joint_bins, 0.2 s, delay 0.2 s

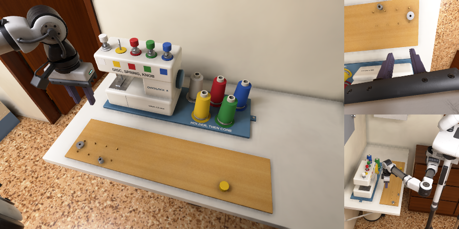R joints -103 89 87 125 -91 -93 133, 539 259 177, 0 0 -100, -43 90 0, 36. Torso joints 661. Base. Camera 342 -194 588, 54 37 -76, 55 -83 -1

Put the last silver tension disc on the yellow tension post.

112 121 147 134 145 137 127 83 128 128 128 128
